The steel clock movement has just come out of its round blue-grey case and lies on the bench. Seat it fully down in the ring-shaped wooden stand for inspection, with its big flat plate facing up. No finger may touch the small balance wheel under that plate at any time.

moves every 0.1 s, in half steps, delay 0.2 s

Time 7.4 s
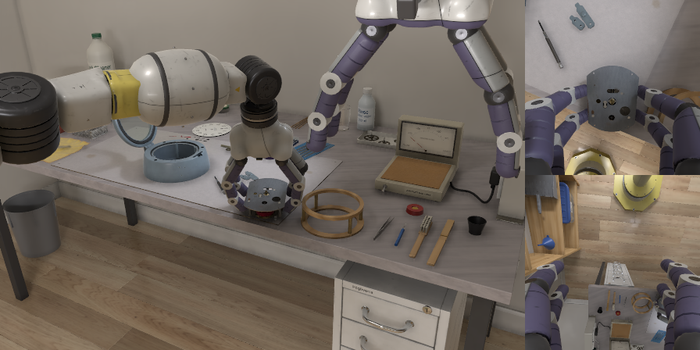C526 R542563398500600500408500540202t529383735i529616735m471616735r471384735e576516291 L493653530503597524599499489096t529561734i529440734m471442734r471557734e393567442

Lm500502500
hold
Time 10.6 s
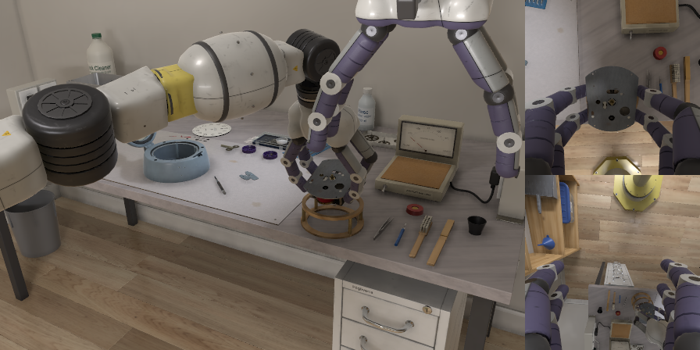C526 R542563398500600500408500540202t529383735i529616735m471616735r471384735e576516291 L532635513517595527585500447092t529559734i529442734m471443734r471556734e423567420

L498504503
L498508503
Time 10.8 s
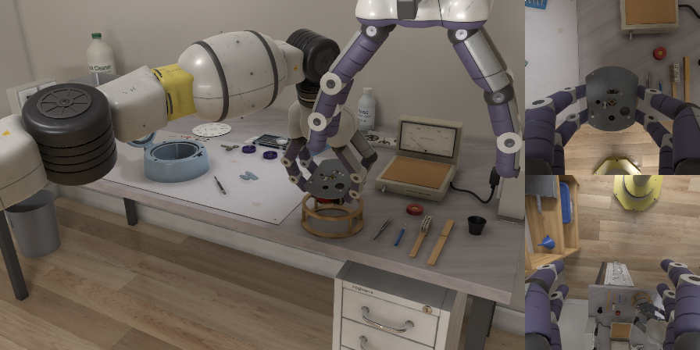C526 R542563398500600500408500540202t529383735i529616735m471616735r471384735e576516291 L532635513517595527585500447092t529559734i529442734m471443734r471556734e423567420

L499508502
L500508500
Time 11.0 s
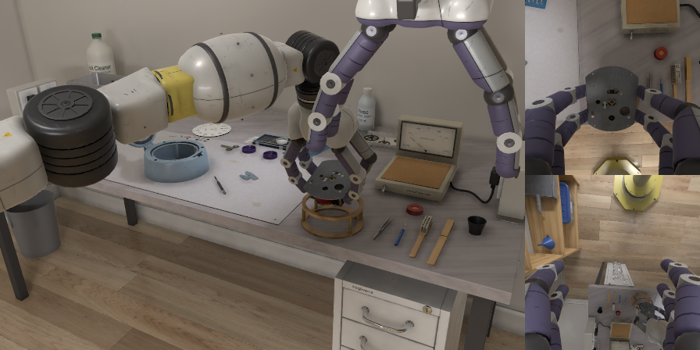C526 R542563398500600500408500540202t529383735i529616735m471616735r471384735e576516291 L532636513517595527585500447092t529559734i529442734m471443734r471556734e423567420

L500506500
L500506500
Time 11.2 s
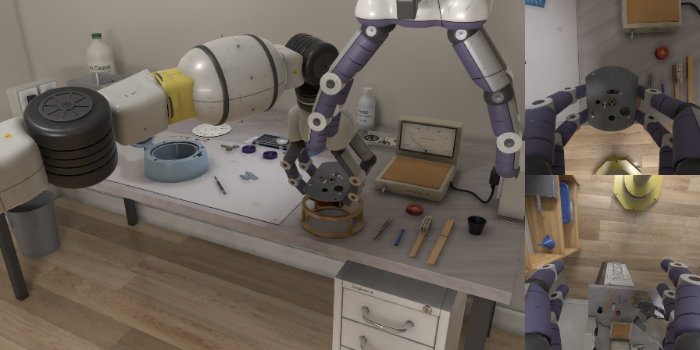C526 R542563398500600500408500540202t529383735i529616735m471616735r471384735e576516291 L532637513517595527585500447092t529559734i529442734m471443734r471556734e423568421

L498508499
L498508499
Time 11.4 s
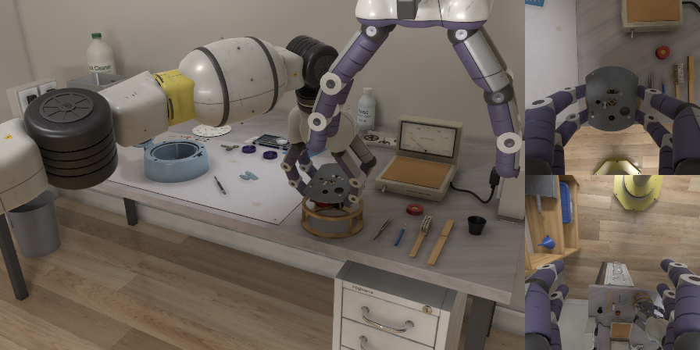C526 R542563398500600500408500540202t529383735i529616735m471616735r471384735e576516291 L532638513517595527585500447092t529559734i529442734m471443734r471556734e423568421

L500508500
L501508498
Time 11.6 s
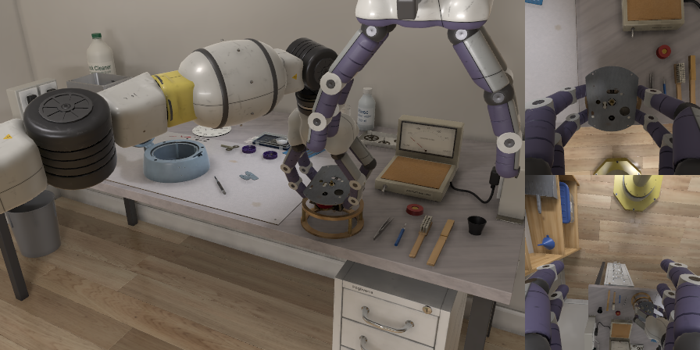C526 R542563398500600500408500540202t529383735i529616735m471616735r471384735e576516291 L532640513517595527585500447092t529559734i529442734m471443734r471556734e423569421

L501508498
L497508501
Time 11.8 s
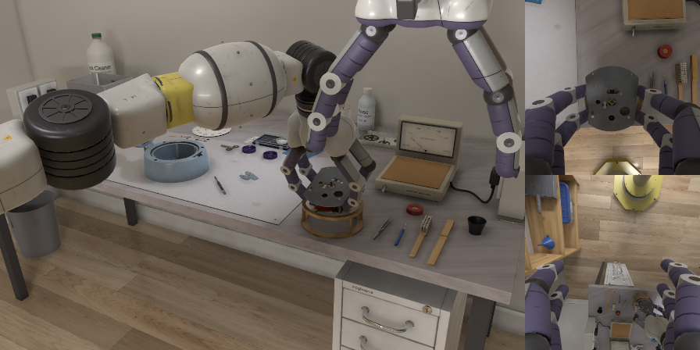C526 R542563398500600500408500540202t529383735i529616735m471616735r471384735e576516291 L532641513517595527585500447092t529559734i529442734m471443734r471556734e422569422

L500496500
L501496498
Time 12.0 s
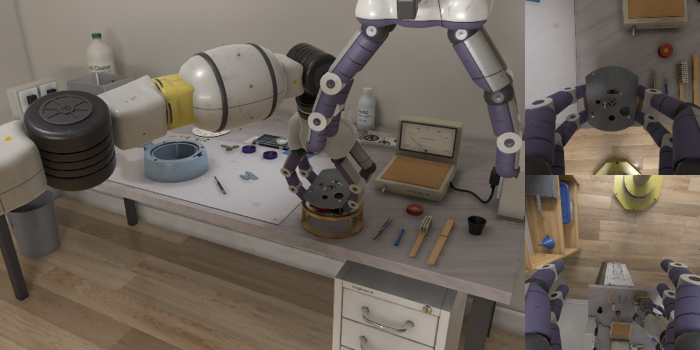C526 R542563398500600500408500540202t529383735i529616735m471616735r471384735e576517291 L532642514517595527585500447092t529559734i529442734m471444734r471556734e422570422

L501496498
hold
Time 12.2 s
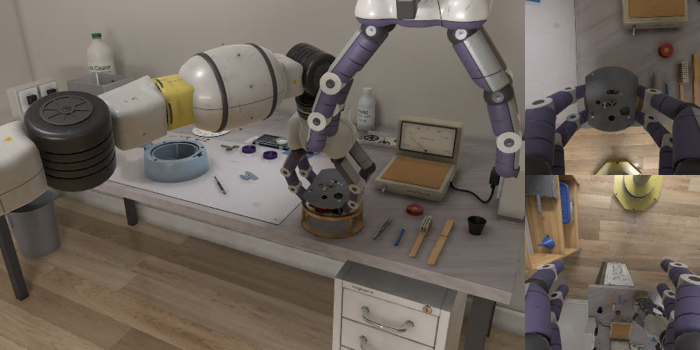C526 R542563398500600500408500540202t529383735i529616735m471616735r471384735e576516291 L532642513517595527585500447092t529559734i529442734m471444734r471556734e422570422

hold
hold
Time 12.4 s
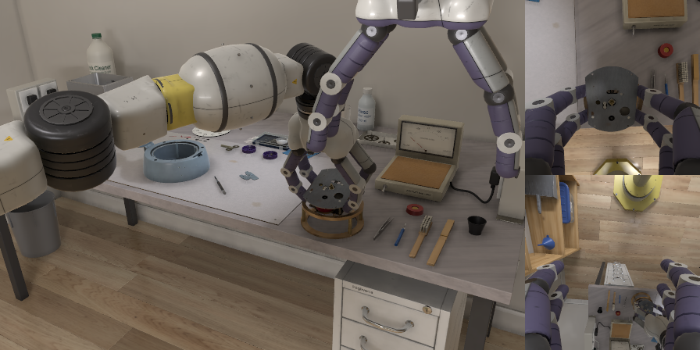C526 R542563398500600500408500540202t529383735i529616735m471616735r471384735e576517291 L532642513517595527585500447092t529559734i529442734m471444734r471556734e422570422

L498494499
L500496500t500497500i500504499m500502500
L500496500t500499500i500501500m500501500r500499500
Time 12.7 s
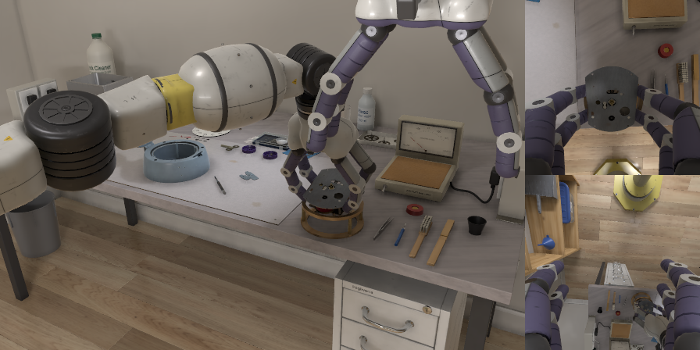C526 R542563398500600500408500540202t529383735i529616735m471616735r471384735e576516291 L532642513517595527585500447092t529559734i529442734m471444734r471556734e422570422

Lt500501500i500499500m500499500r500501500
Lt500503500i500497500m500497500r500503500
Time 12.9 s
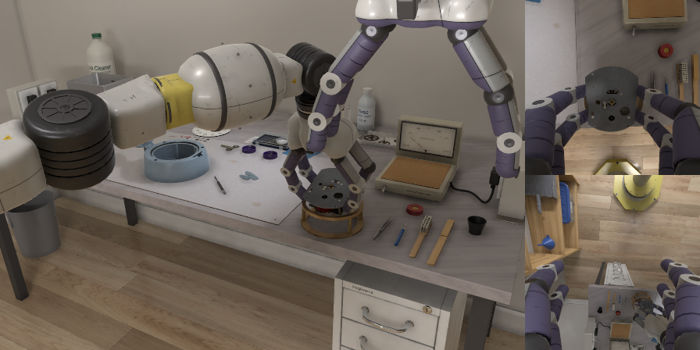C526 R542563398500600500408500540202t529383735i529616735m471616735r471384735e576517291 L532641514517595527585500447092t529559734i529442734m471444734r471556734e422570422

Lt500505500i500495500m500495500r500505500
Lt500517500i500484500m500482500r500520500
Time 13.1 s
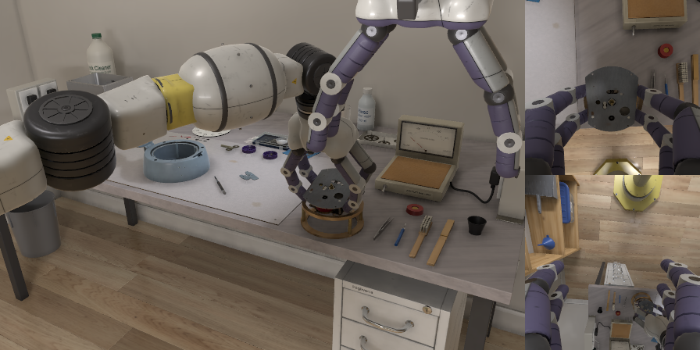C526 R542563398500600500408500540202t529383735i529616735m471616735r471384735e576517291 L532642513517595527585500447094t529560734i529441735m471443734r471556735e422570422

Lt500513500m500483500r500518500
Lt500508500i500490500m500489500r500512500
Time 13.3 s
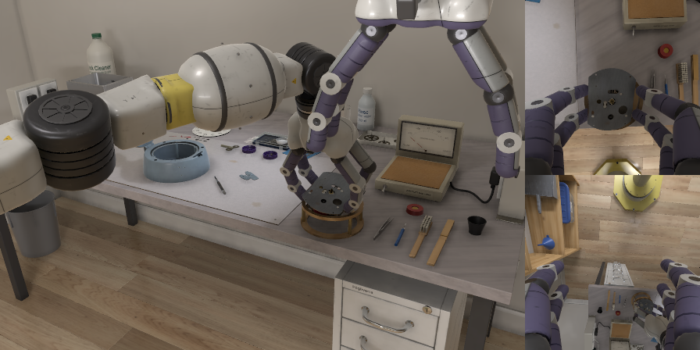C526 R542563398500600500408500540202t529383735i529616735m471616735r471384735e576516291 L532641514517595527585500447098t529563734i529438734m471438734r471559735e422569422

Li500498500r500502500
Lm500501500
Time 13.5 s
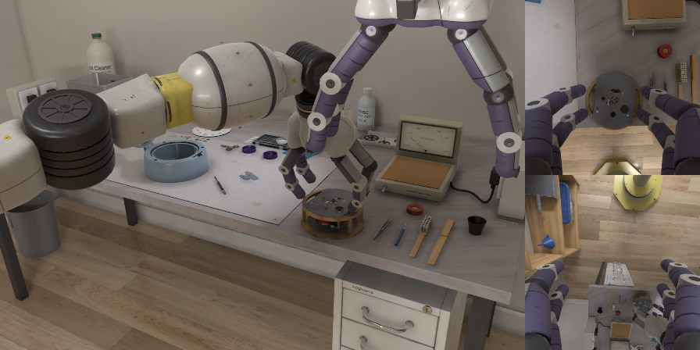C526 R542563398500600500408500540202t529383735i529616735m471616735r471384735e576516291 L532641513517595527585500447122t529575734i529427735m471427734r471573735e422569422

L500498500t500506500i500494500m500495500r500506500
L498490499t500507500i500492500m500493500r500508500
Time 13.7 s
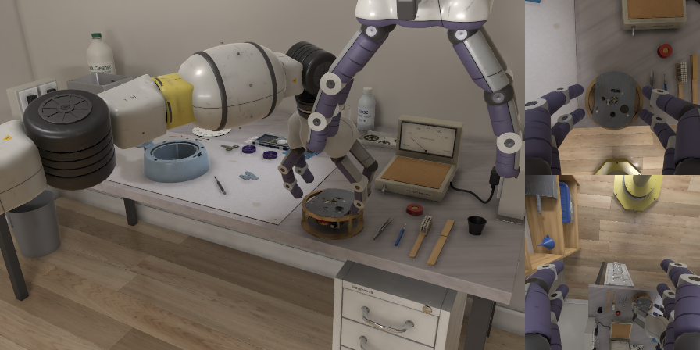C526 R542563398500600500408500540202t529383735i529616735m471616735r471384735e576517291 L532641513517595527585500447125t529575734i529425735m471424734r471575735e422569422

L495478497t500505500i500495500m500495500r500505500
L491460492t500513500i500486499m500486500r500513499
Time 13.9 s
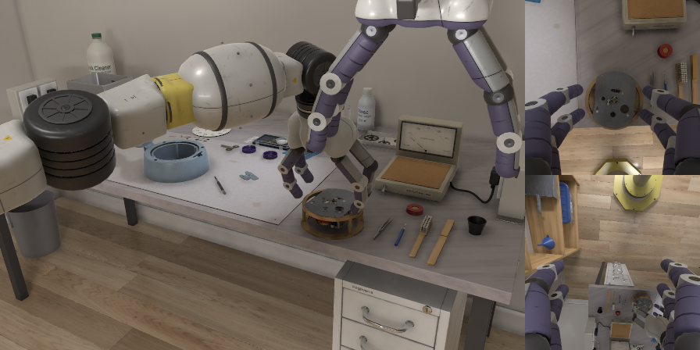C526 R542563398500600500408500540202t529383735i529616735m471616735r471384735e576517291 L532641513517595527585500447131t529579734i529422735m471422734r471578735e422569422

L485448486t500523500i500476500m500476500r500524500
L479434481t500532500i500474501m500471501r500526501
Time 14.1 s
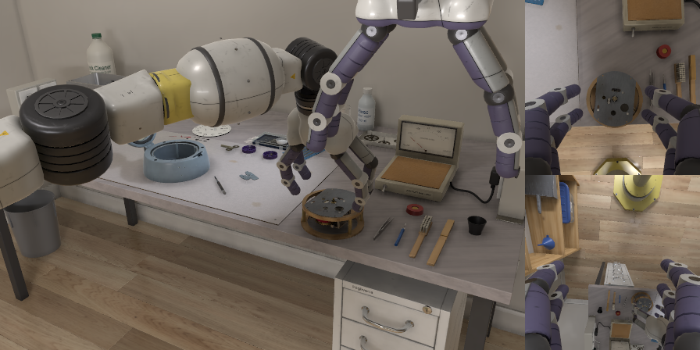C526 R542563398500600500408500540202t529383735i529616735m471616735r471384735e576517291 L531639513517595527585500447137t529581734i529419735m471419734r471581735e421568423

L472430477t500522500i500480500r500520500
L468430472i500487499m500487499r500513499
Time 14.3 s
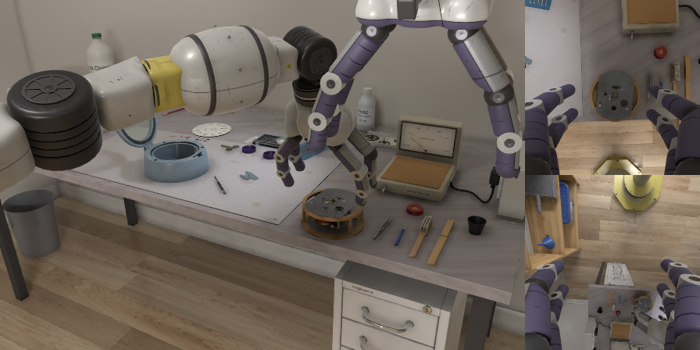C526 R542563398500600500408500540202t529383735i529616735m471616735r471384735e576517291 L529632511517595528585501447172t529599735i529401735m471401735r471598735e416563426

L466436471m500495499
L471448474t500502500i500496500
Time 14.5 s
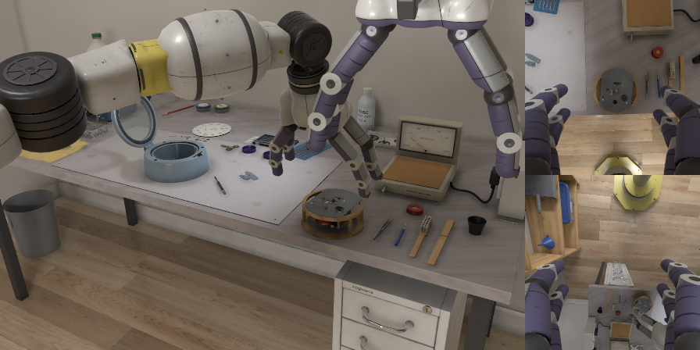C526 R542563398500600500408500540202t529383735i529616735m471616735r471384735e576517291 L527626509517594528585501447198t529614735i529391735m471389735r471609735e410556430

L477464480m500499500r500501500
L486484488t500501500
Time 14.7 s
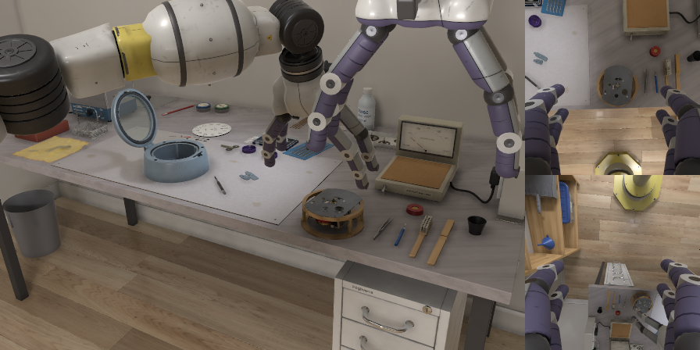C526 R542563398500600500408500540202t529383735i529616735m471616735r471384735e576517291 L523617505517594529585501447202t529616735i529384734m471384734r471616734e403550433

L495496497t500499500
L500500500
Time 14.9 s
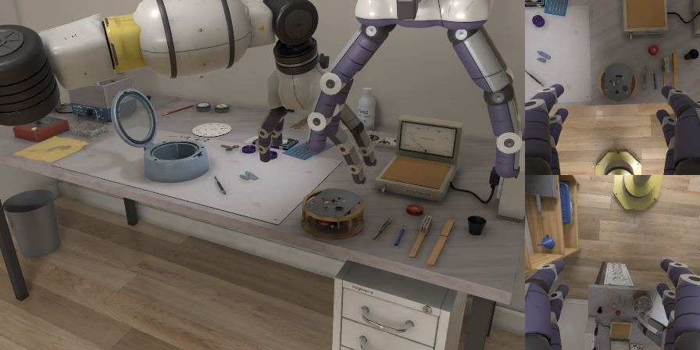C526 R542563398500600500408500540202t529383735i529616735m471616735r471384735e576517291 L521614503517594528585500447202t529618735i529383734m471383734r471617734e399547434

hold
hold
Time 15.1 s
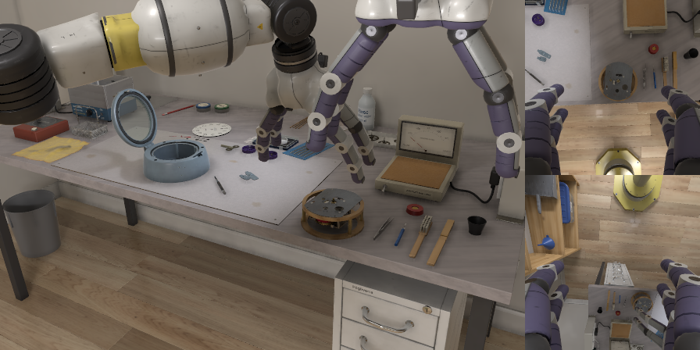C526 R542563398500600500408500540202t529383735i529616735m471616735r471384735e576517291 L521614503517595528585500447202t529617735i529383735m471383734r471617734e398547434

hold
hold
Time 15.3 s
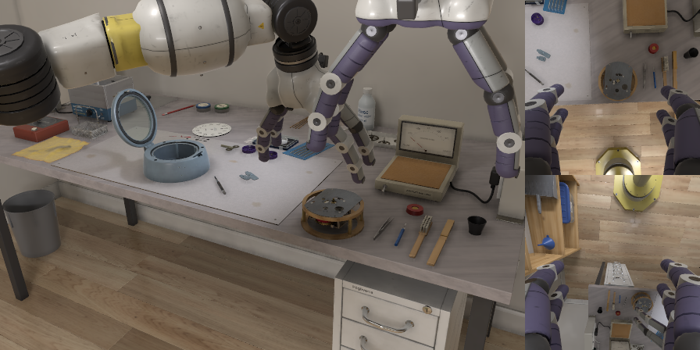C526 R542563398500600500408500540202t529383735i529616735m471616735r471384735e576517291 L521614503517595527585500447202t529617735i529383735m471383734r471617734e399547434

L502502501
hold
hold
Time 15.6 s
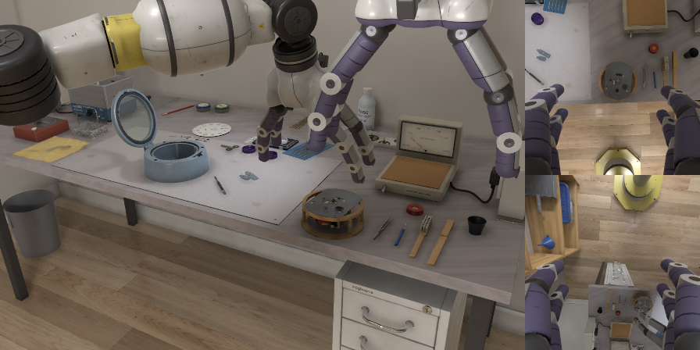C526 R542563398500600500408500540202t529383735i529616735m471616735r471384735e576517291 L521614503517595527585500447202t529616735i529383735m471383734r471617734e399547434

hold
hold
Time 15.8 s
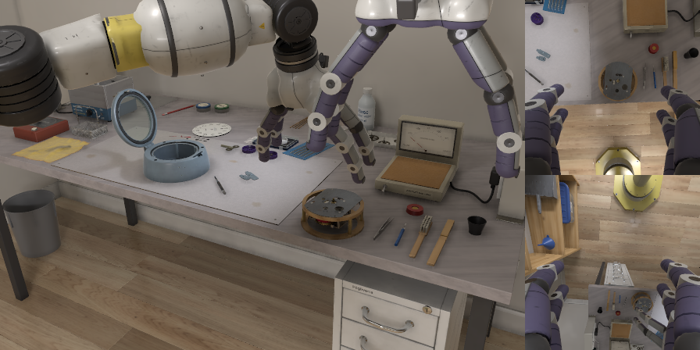C526 R542563398500600500408500540202t529383735i529616735m471616735r471384735e576516291 L521614503517595527585500447202t529616735i529383735m471383734r471617734e399547434

hold
hold
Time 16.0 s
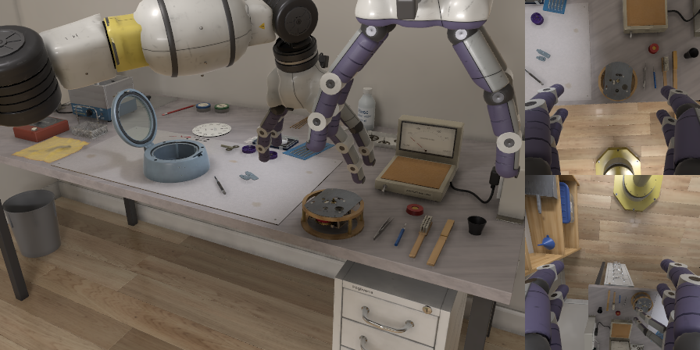C526 R542563398500600500408500540202t529383735i529616735m471616735r471384735e576517291 L521614503517595527585500447202t529616735i529383735m471383734r471617734e399547434

hold
hold
